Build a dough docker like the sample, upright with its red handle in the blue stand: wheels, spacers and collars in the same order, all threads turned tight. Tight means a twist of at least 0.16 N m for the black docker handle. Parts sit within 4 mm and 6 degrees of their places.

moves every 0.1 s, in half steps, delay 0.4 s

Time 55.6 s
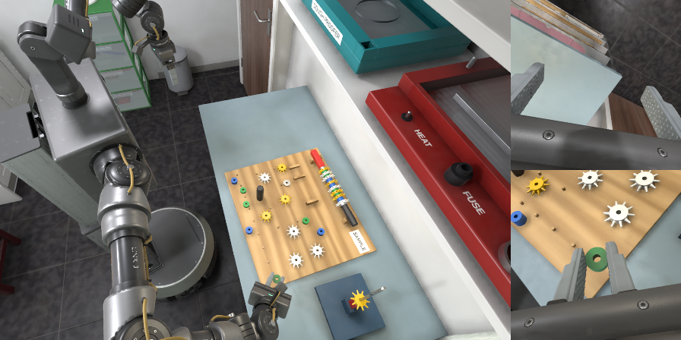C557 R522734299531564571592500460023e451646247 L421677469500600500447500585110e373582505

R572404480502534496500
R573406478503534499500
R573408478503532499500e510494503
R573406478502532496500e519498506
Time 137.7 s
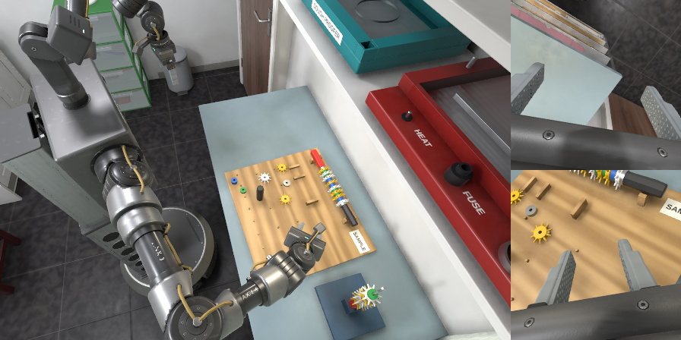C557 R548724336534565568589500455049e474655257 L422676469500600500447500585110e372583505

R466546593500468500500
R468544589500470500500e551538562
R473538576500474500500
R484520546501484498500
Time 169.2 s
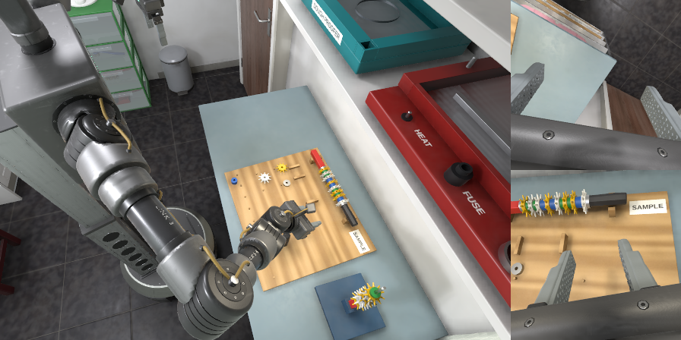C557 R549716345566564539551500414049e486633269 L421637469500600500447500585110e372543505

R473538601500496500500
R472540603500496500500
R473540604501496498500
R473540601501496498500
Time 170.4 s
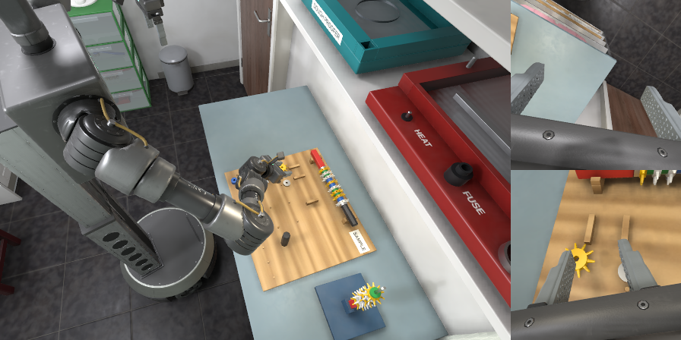C557 R534742408562564545559500419049e497670315 L421637469500600500447500585110e372543505

hold
R505518503
R510534507
R508540507
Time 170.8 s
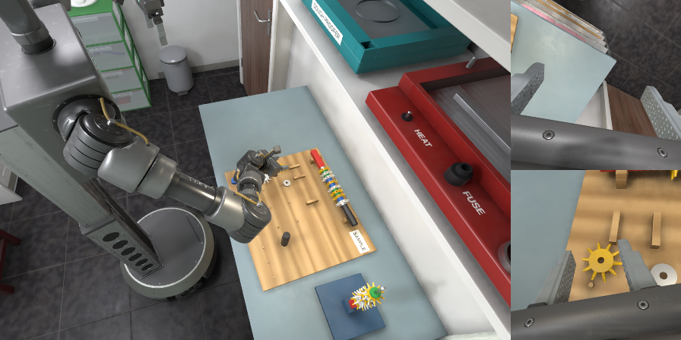C557 R532744415561564546560500420049e497673321 L421637469500600500447500585110e372543505

R505532503e495510518
R501520498e499504511
hold
hold
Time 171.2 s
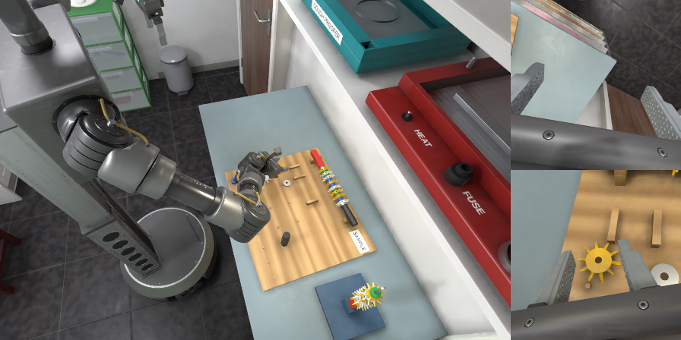C557 R533748416561564546560500420049e496674323 L421637469500600500447500585110e372543505

R500498500500500500460
R500500500500500500460
R500500500500500500460
R500500500500500500460
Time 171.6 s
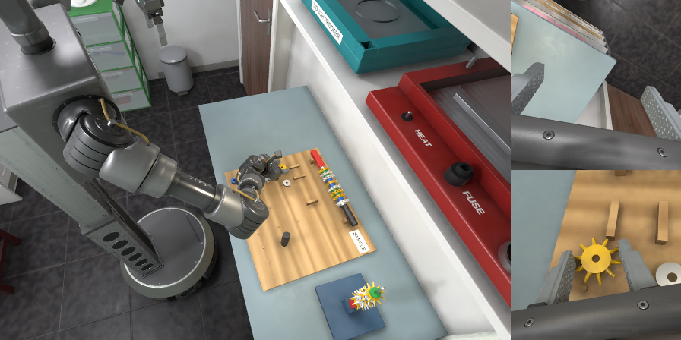C557 R533752416561564546560500420049e495675325 L421637469500600500447500585110e372543505

R500500500500500500469
hold
R500496500
R498476499
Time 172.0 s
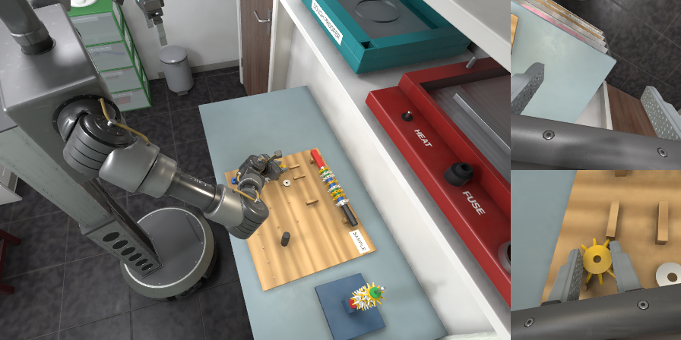C557 R533752416561564546560500420031e495675325 L421637470500600500447500585110e372543505

R501454494
R514436466500502500500
R525430436501504498500
R530434414501504498500
R533440404501504498500
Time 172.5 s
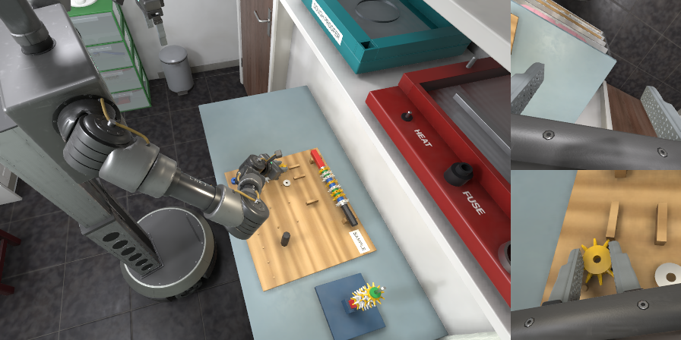C557 R533750416561564546560500420030e496675325 L421637470500600500447500585110e372543505

R534444403501506498500
R533444404
R535444405501504498500
R536444404501506498500
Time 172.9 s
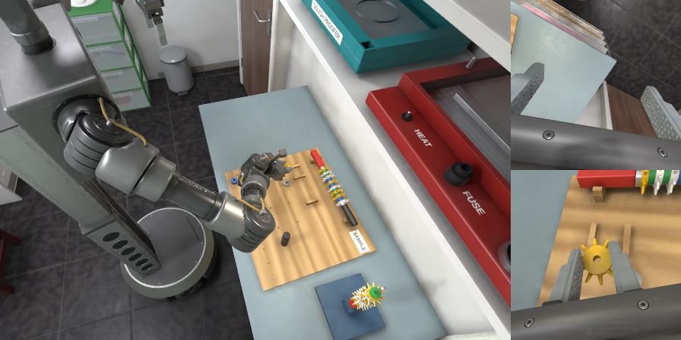C557 R537737405563564545558500419030e499666311 L421637470500600500447500585110e372543505

R534446403
R534446403500504500500
R534444403501506498500
R534442403501506498500
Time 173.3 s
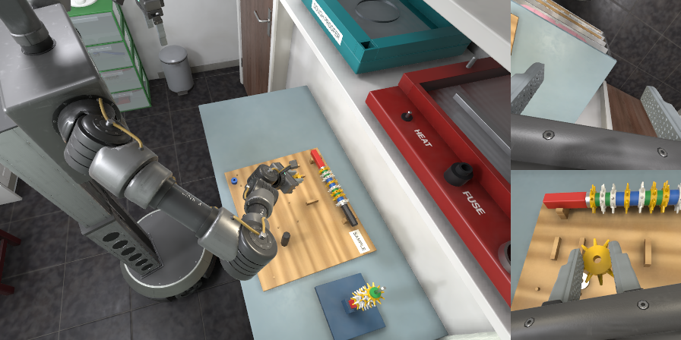C557 R545724382565563543555500416030e496650289 L421637470500600500447500585110e372543505

R533444404501504498500
R536444404501504498500
R534444403501506498500
R534444403
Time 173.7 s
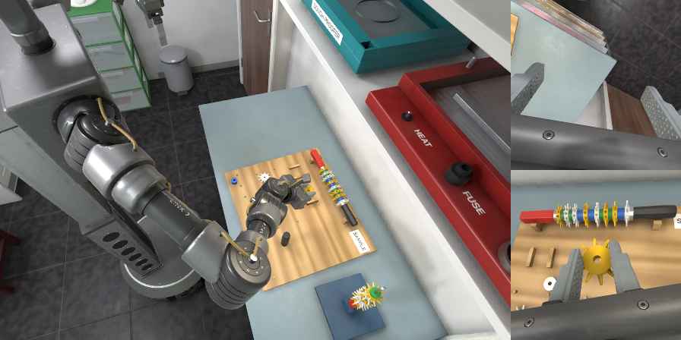C557 R551714364567562541552499415030e492641278 L421637469500600500447500585110e372543505

R534444403500504500500
R534444403501506498500
R534444403501506498500
R534444403501506498500
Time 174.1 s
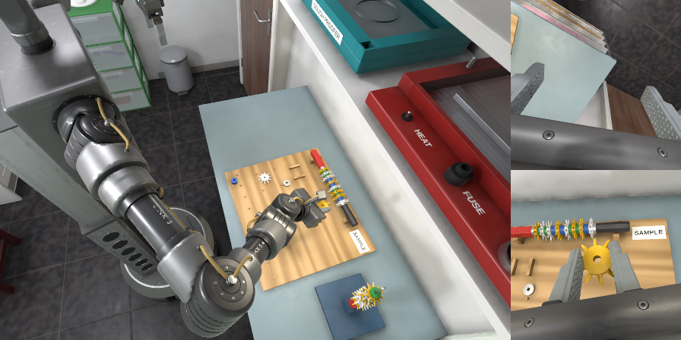C557 R558702344569561539549500413030e485628267 L421637469500600500447500585110e372543505

R534444403
R533444404501504498500e468476478
R534444403501506498500e469484481
R534448403501506498500e477486488
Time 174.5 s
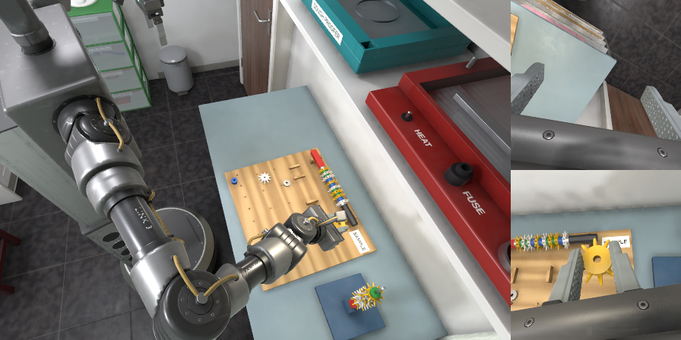C557 R566689321571560536546500411030e474616258 L421637469500600500447500585110e372543505

R533466404
R532486408498502499500
R527504424
R522512442500502500500
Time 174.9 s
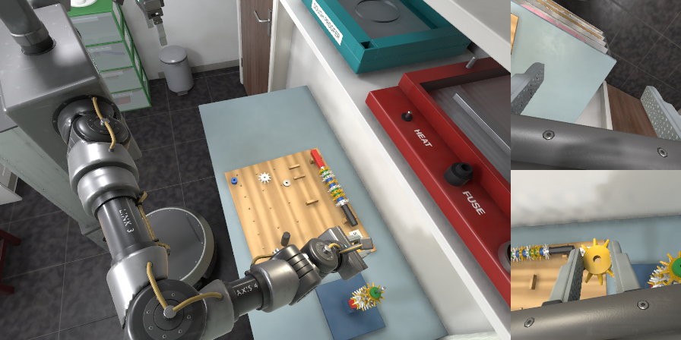C557 R573677301573559535543500410030e468612254 L421637469500600500447500585110e372543505

R513508468
hold
hold
hold
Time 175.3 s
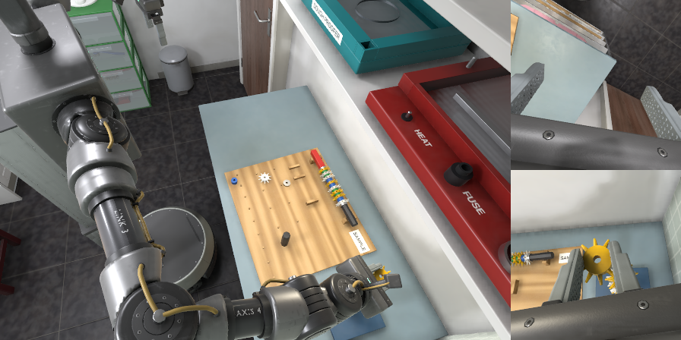C557 R579675285574559533542500409030e468611254 L421637469500600500447500585110e372543505

hold
R500502500
R501504498
R500506500
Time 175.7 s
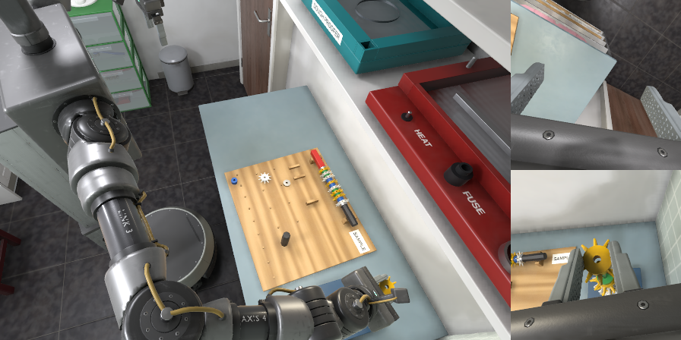C557 R580676281574559533541500409030e469612255 L421637469500600500447500585110e372543505

R499508502
R499508502
R498510499
R496510498
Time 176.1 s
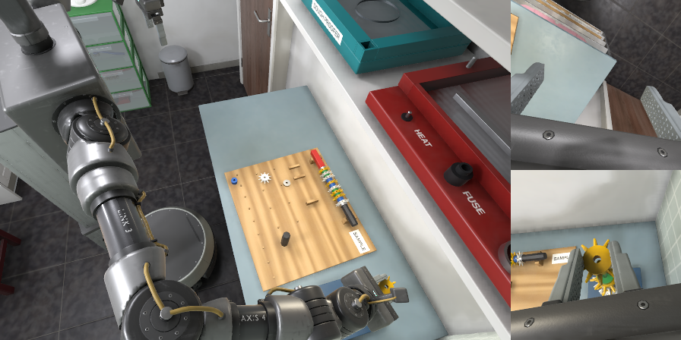C557 R580676280574559533541500409030e469612255 L421637469500600500447500585110e372543505

R497512501
R497510501
R498510499
R498510499
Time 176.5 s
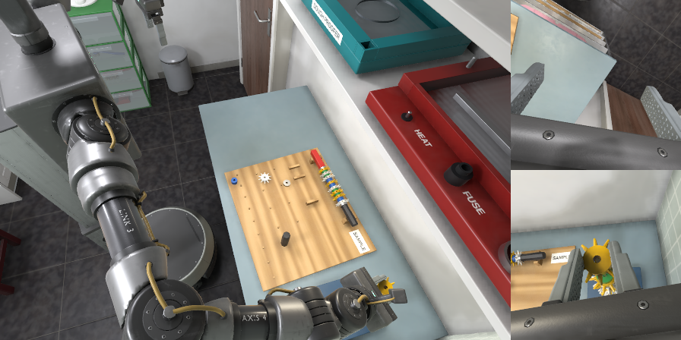C557 R580678280574559533541500409030e470612255 L421637469500600500447500585110e372543505

hold
hold
hold
R502516501498500504500
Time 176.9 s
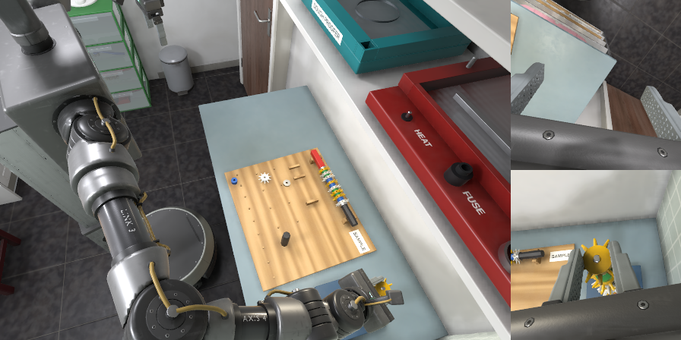C557 R580680280574559533541500409030e470613255 L421637469500600500447500585110e372543505

R504530502496500507500
R504538502494500511500
R504538500495500509500
R503530499497500505500
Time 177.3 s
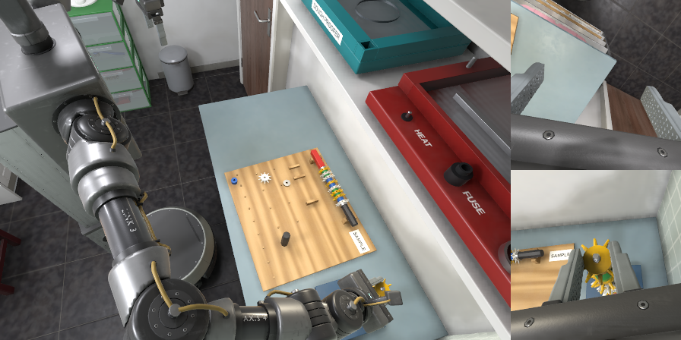C557 R580681280574559533541500409030e471614256 L421637469500600500447500585110e372543505

R500522500499500502519
hold
hold
hold
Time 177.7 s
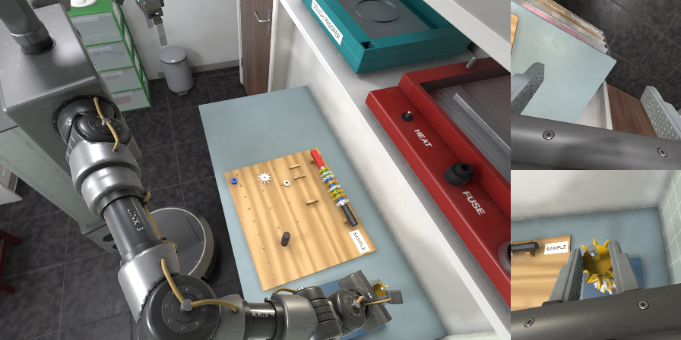C557 R580688280570564531541500409030e474616258 L422637469500600500447500585110e372543505

R498498499
R487486495
R469474490
R438474485500498500500
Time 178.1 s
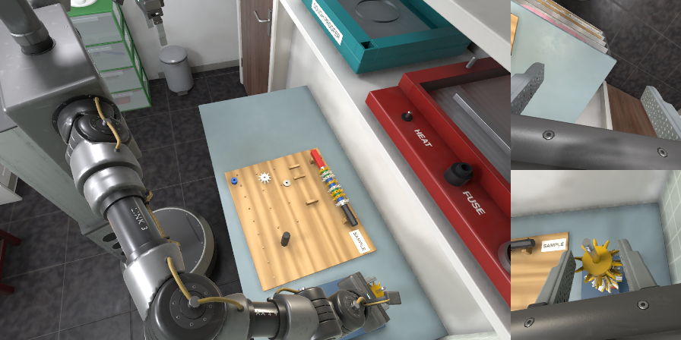C557 R580691280570565531541500409049e475617258 L421637469500600500447500585110e372543505

R412486491500496500493
R411508527502490501500e452470476
R424530566502484501500e474488488
R436542588500478500500e495502497
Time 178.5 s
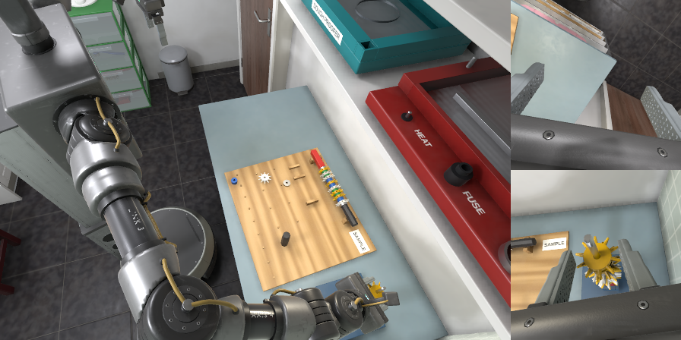C557 R576688279570565531541499409049e469612255 L422637469500600500447500585110e372543505

R439546592500478500500e500504500
R439544592502478501500
R437544591502480501500
R434542592500478500500
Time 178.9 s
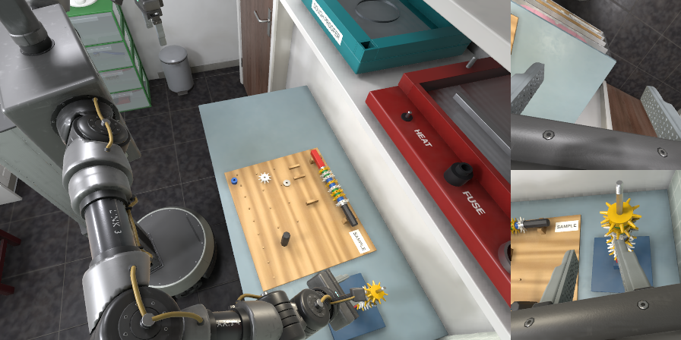C557 R561689284568564536547500412042e463608252 L421636469500600500447500585110e372543505

R435542590500478500500
R437542591500478500500
R437544591500480500500
R435544590502480501500
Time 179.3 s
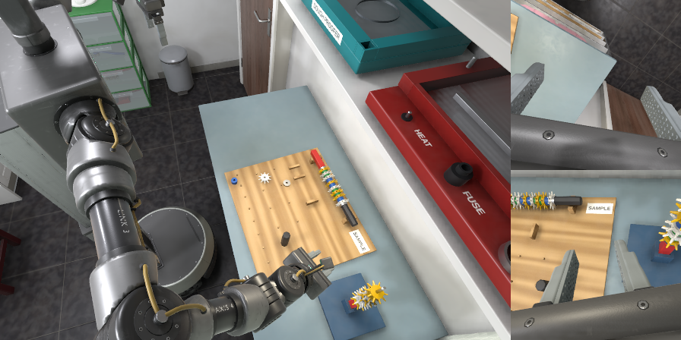C557 R546700306560565547561500421042e465611253 L422637469500600500447500585110e372543505

R435544590502478501500
R436542588500478500500
R435542590500480500500
R435542590500480500500
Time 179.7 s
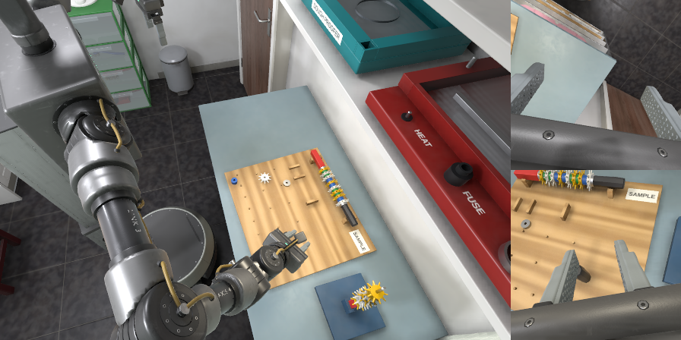C557 R535708322554565554571499430042e469615255 L421637469500600500447500585110e372543505

R434544592500478500500e540556540
R435544590500478500500
R438540589500480500500
R434544589500480500500
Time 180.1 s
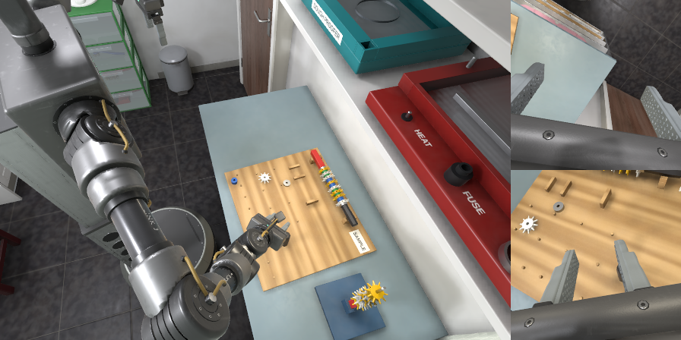C557 R520718343544565562582500442042e478627261 L421637469500600500447500585110e372543505

R435542587500480500500
R434542589500478500500
R434542589500478500500
R436542588500480500500e522566569
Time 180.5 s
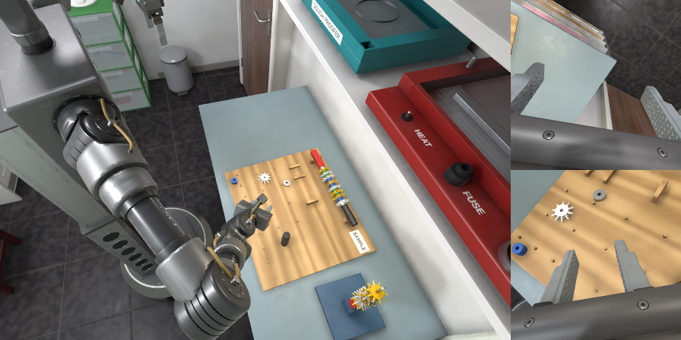C557 R509726360535565568589500454042e484636268 L422637469500600500447500585110e372543505

R436544586500480500500e520564572
R438540585500480500500e516560572
R444536574500482500500e508554566
R465522547
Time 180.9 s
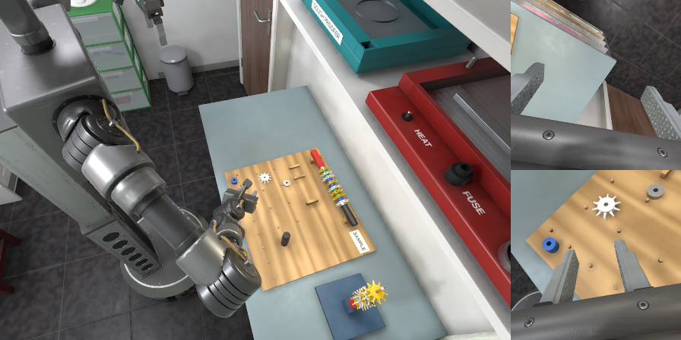C557 R494736381524564573595500469042e490654283 L421637469500600500447500585110e372543505

R487508516500496500500
hold
hold
R500500500
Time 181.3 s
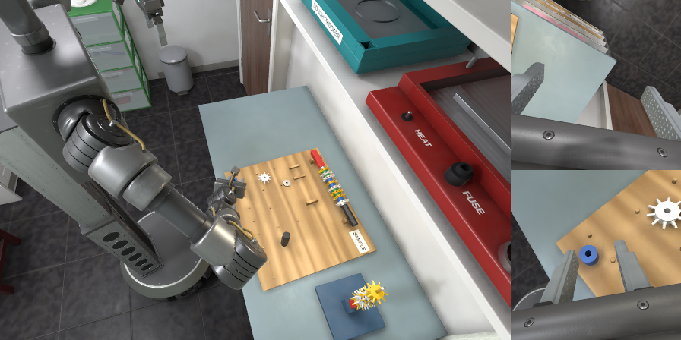C557 R482744397514564575598500482042e492665296 L422637470500600500447500585110e372543505

R501506503
R501516507
R500526509
R502530508
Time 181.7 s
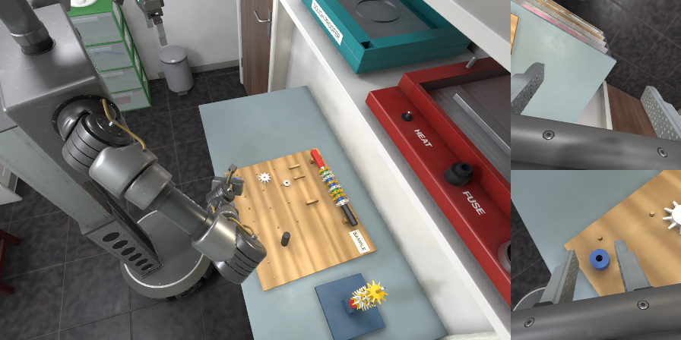C557 R481744398514564575599500483042e493665296 L421637469500600500447500585110e372543505

R502528505
R501522503
R500516500
hold
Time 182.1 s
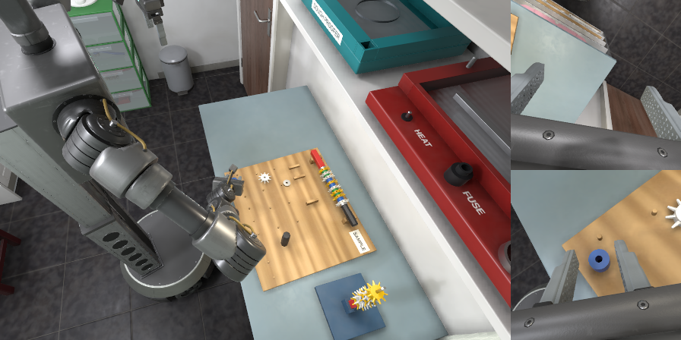C557 R481748399513564576599500483042e492668298 L421637470500600500447500585110e372543505

hold
hold
R498500499500500500460
R500502500500500500460
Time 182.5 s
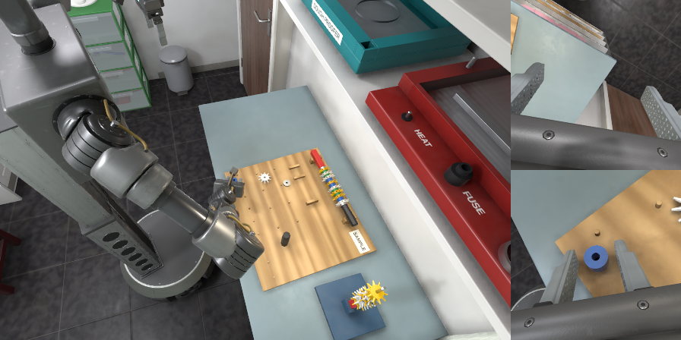C557 R482752400513564576599500483042e491669300 L421637469500600500447500585110e372543505

R500500500500500500460
hold
R500500500500500500473
hold
R500488500
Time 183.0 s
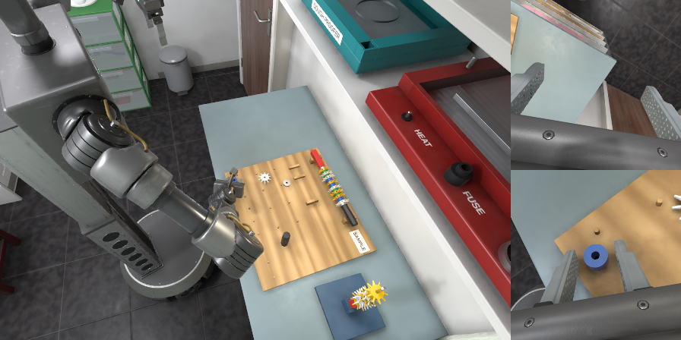C557 R482753400513564576598500483027e491670300 L421637469500600500447500585110e372543505

R498466499
R512446486500504500500
R533434463502510501500
R552434442502514501500
R562440427503518499500
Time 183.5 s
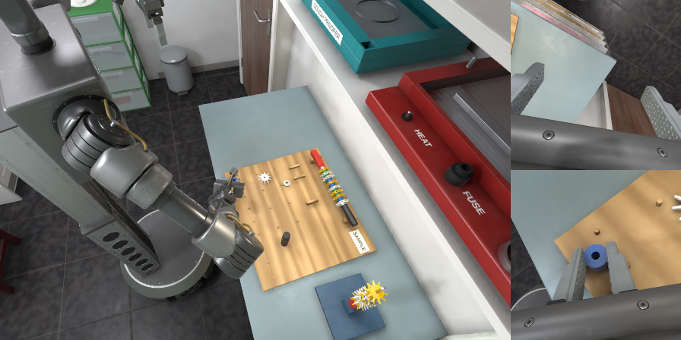C557 R482752400513564576599500483024e491669300 L421637469500600500447500585110e372543505

R567446422501520498500e492432434
R567450422501520498500e489432440
R567450422501520498500e482432440
R567448422503520499500e477432442
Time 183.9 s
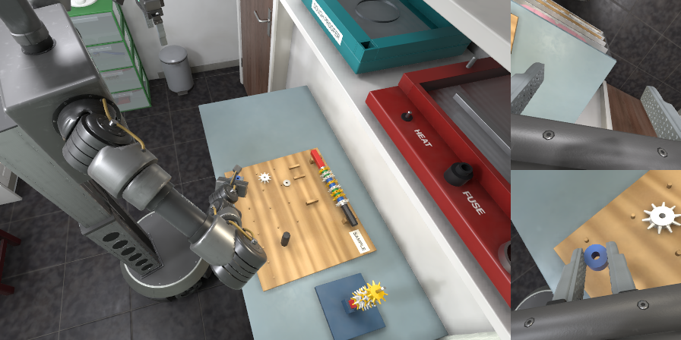C557 R487740393518564575597500477024e492660290 L421637470500600500447500585110e372543505

R570448422503522499500
R567448422501520498500
R567448422501520498500
R568448421501520498500
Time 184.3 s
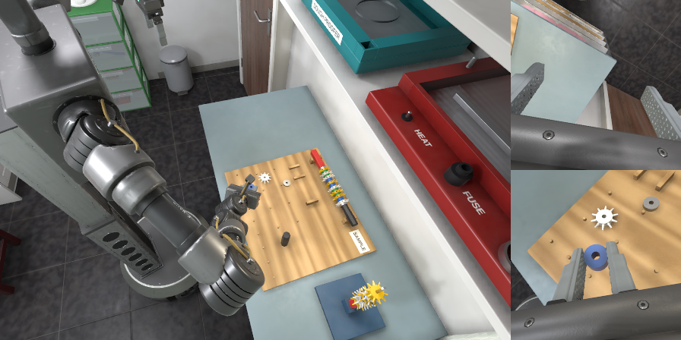C557 R501729376529563572593499463024e489645277 L422637469500600500447500585110e372543505

R568448421500522500500
R567448422502520501500
R568448421501520498500
R569448419501522498500
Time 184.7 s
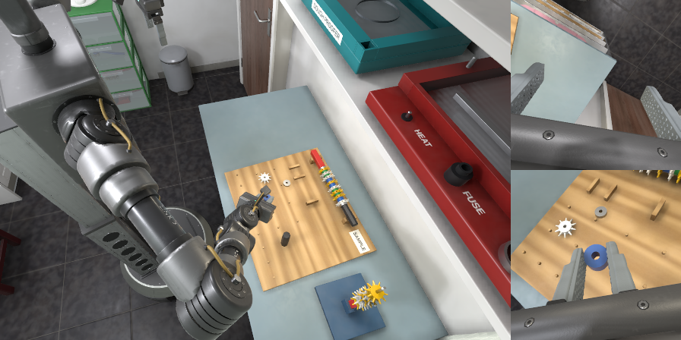C557 R517716358541562567585499448024e481629264 L421637469500600500447500585110e372543505

R567448418501522498500
R567446418501522498500
R566448420501520498500
R567448422501520498500
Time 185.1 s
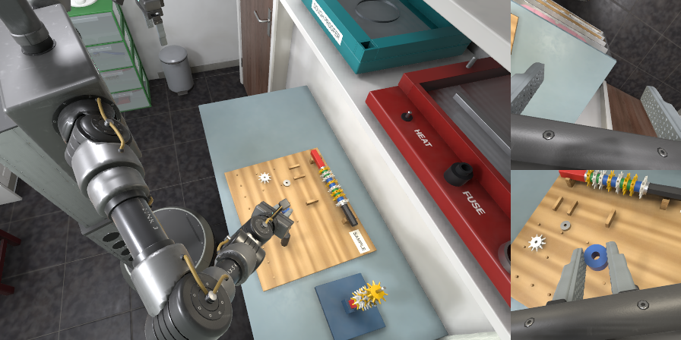C557 R529707343549561561578499438024e475621259 L421637469500600500447500585110e372543505

R568448421501520498500e474484486
R566448420501522498500
R567448418501522498500
R566448420500520500500
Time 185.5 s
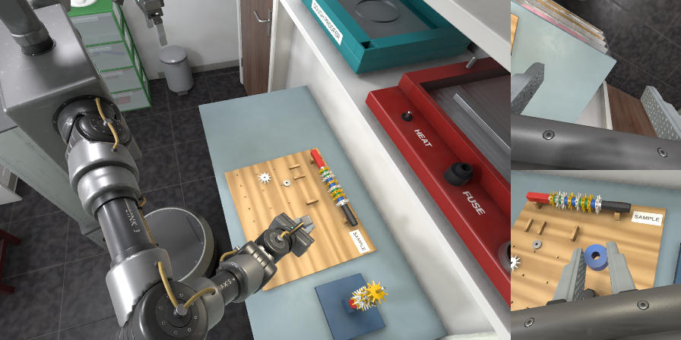C557 R543696326559560554568499426024e468613254 L421637469500600500447500585110e372543505

R566448420500520500500
R566448420501520498500
R566460420501518498500
R562480422500514500500
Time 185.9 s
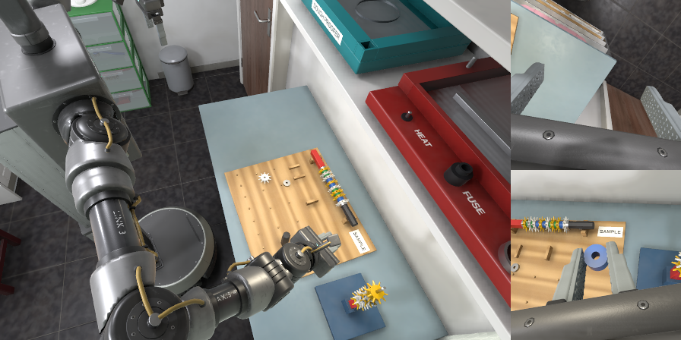C557 R559684307568559544555500416024e464610252 L421637469500600500447500585110e372543505

R555500432500508500500
R545510447
R531510464
R513504484
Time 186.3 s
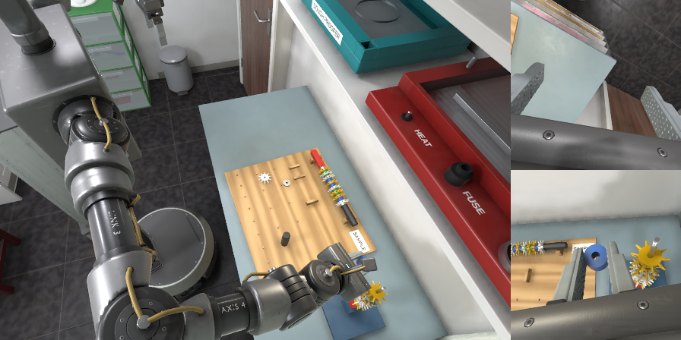C557 R572675291573559535543500410024e465610253 L421637469500600500447500585110e372543505

R502500496
R497498501
hold
hold
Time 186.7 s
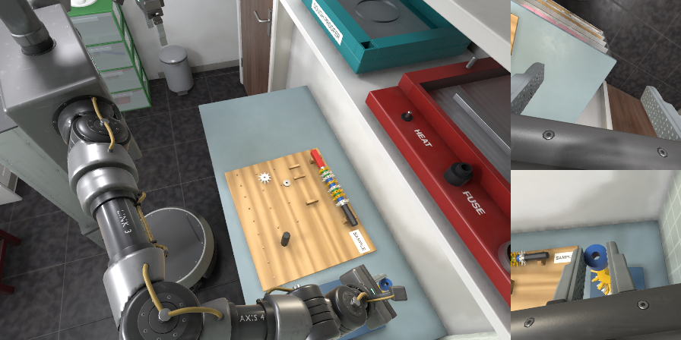C557 R580676281573559534542501409024e469612255 L422637469500600500447500585110e372543505

R500502500
R498506499
R497508501
R497508501
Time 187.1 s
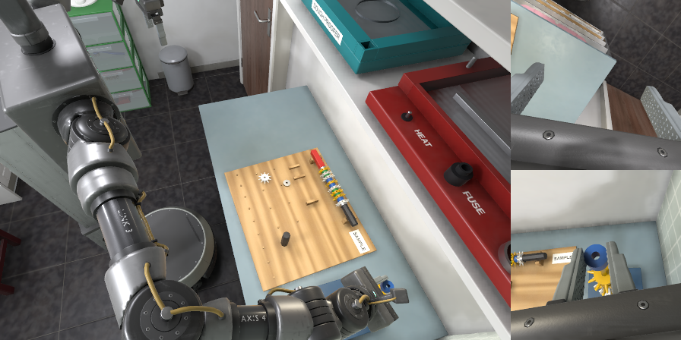C557 R580676281574559533541500409024e469612255 L421637469500600500447500585110e372543505

R497510501
R496512498
R496512498
R496512498
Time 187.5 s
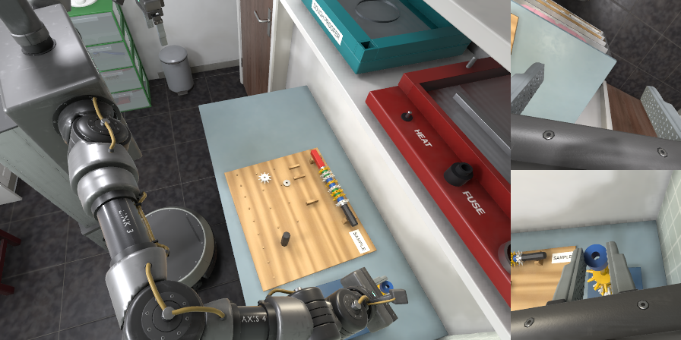C557 R580678280574559534541500409024e469613255 L422637469500600500447500585110e372543505

R498512499
R499510502
R499506502
hold
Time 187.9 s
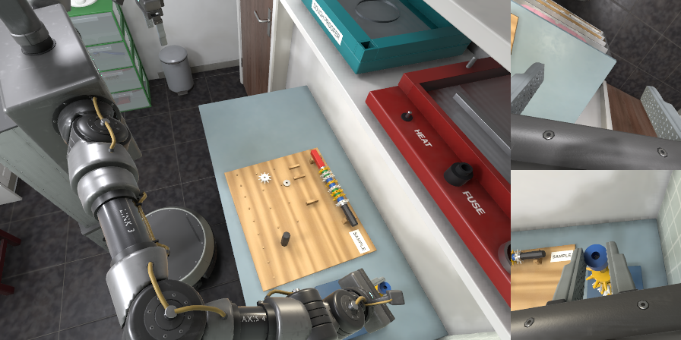C557 R579680280574559534541500409024e470613255 L421637469500600500447500585110e372543505

hold
R502518501496500507500
R504534500493500512500
R506536501494500511500
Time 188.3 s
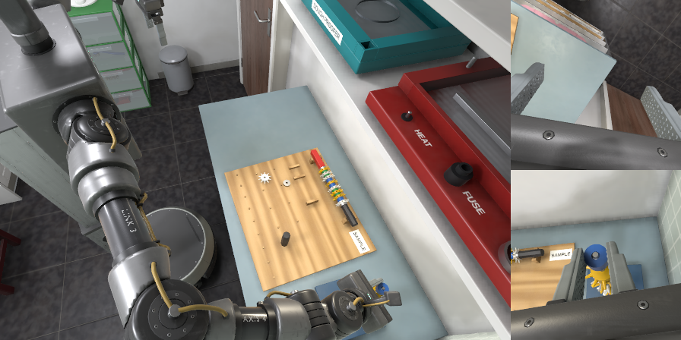C557 R579682280574559534541500409024e470613255 L421637469500600500447500585110e372543505

R504528502497500505518
R500516500
hold
hold
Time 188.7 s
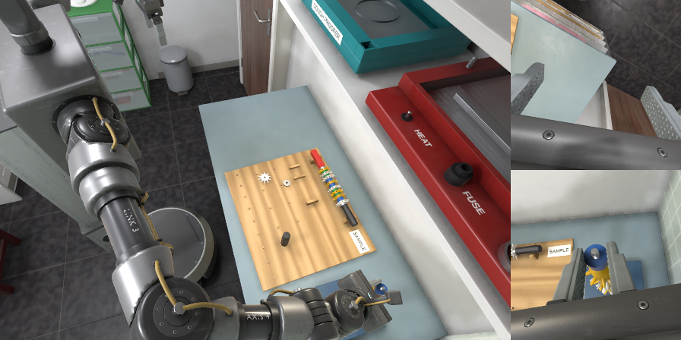C557 R580686280571563532541500409024e473616257 L421637469500600500447500585110e372543505

hold
hold
R500498500
R488486496
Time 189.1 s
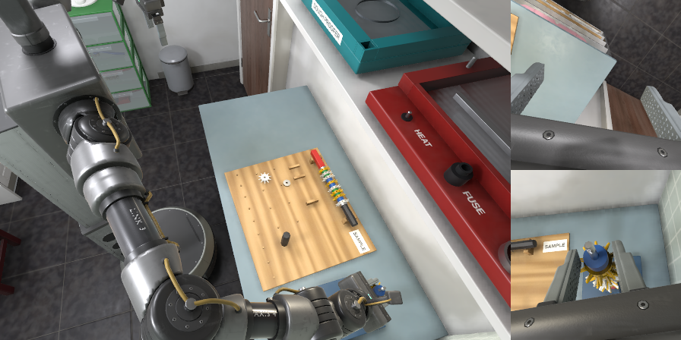C557 R580689280570564532541500409042e474616258 L422637469500600500447500585110e372543505

R472474489
R441472484e448466470
R416484491500500500507e432460466
R420508525e452474476
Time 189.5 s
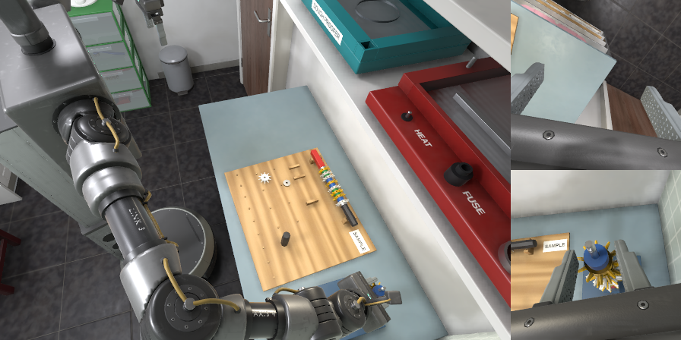C557 R580689280570565531541500409042e474616258 L421637469500600500447500585110e372543505

R440530565502502501500
R458542591502502501500
R461550597499502502500
R462546595500502500500
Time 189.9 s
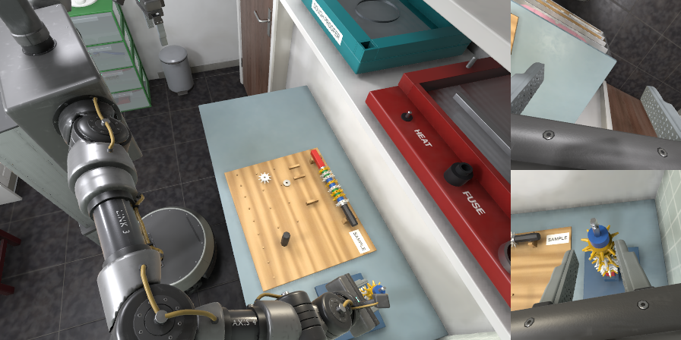C557 R567685278570565531541499409042e462609251 L421637469500600500447500585110e372543505

R459544594500502500500
R457544593500502500500
R457544593500502500500
R461544593500502500500
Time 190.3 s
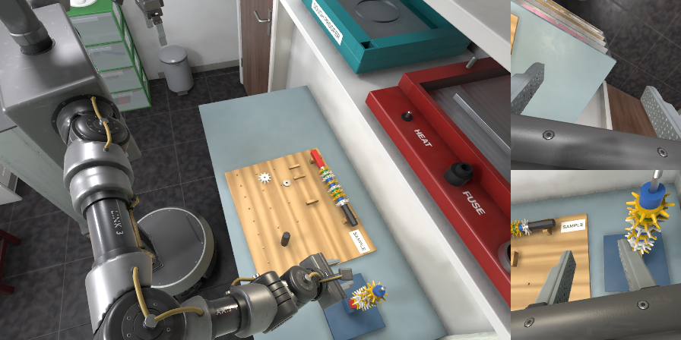C557 R559692294570565530540500408049e464610252 L421637469500600500447500585110e372543505

R463544594500502500500
R460546594502502501500
R459544594500502500500
R459544594500502500500
